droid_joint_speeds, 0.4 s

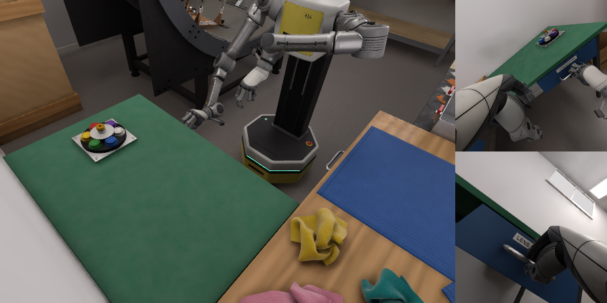R joints 32 19 -45 53 -98 -45 139, 798 -126 726, 91 0 -42, 42 -1 91, 6, tips 17 40 133, 24 61 134, 6 62 133, -11 47 60. L joints 96 53 -88 105 -117 66 -101, 628 89 923, 2 0 -100, -100 4 -2, 59, tips 12 -14 134, 26 -88 136, 7 -89 136, -11 -43 71. Torso joints 630. Base. Camera 1421 641 1593, -55 -44 -71, -67 74 6

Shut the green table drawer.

[0.05, -0.01, -0.01, -0.08, -0.01, 0.00, 0.05, 1.00, 0.000, 0.000, 0.000, 0.000, 0.000, 0.000, 0.001, -0.002, -0.003, 0.000, 0.000, 0.000, 0.00, 0.00, 0.00, 0.00, 0.00, 0.00, 0.00, 0.43, 0.000, 0.000, 0.000, 0.000, 0.000, 0.000, 0.000, 0.000, 0.000, 0.000, 0.000, 0.000, 0.000, 0.000, 0.000, 0.000]
